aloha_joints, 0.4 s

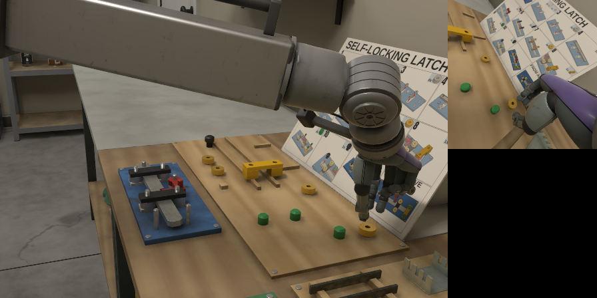R joints -39 80 292 34 -62 -67, 619 587 58, -1 -1 -100, -7 100 0, 25, tips 15 28 121, 23 68 123, 6 69 122, -9 31 76, -18 32 68. Torso joints 705. Base. Camera 872 -12 376, -64 68 -35, 72 69 3
[-0.677, 1.391, 0.292, 0.599, -1.077, -1.169, 0.27, 0.015, 0.028, 0.121, 0.023, 0.068, 0.123, 0.006, 0.069, 0.122, -0.009, 0.031, 0.076, -0.018, 0.032, 0.068, 0.705, 0.000, 0.000, 0.000]

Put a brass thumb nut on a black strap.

[-0.681, 1.389, 0.293, 0.599, -1.071, -1.168, 0.37, 0.015, 0.024, 0.122, 0.023, 0.072, 0.123, 0.006, 0.072, 0.123, -0.008, 0.031, 0.078, -0.018, 0.032, 0.071, 0.705, 0.000, 0.000, 0.000]
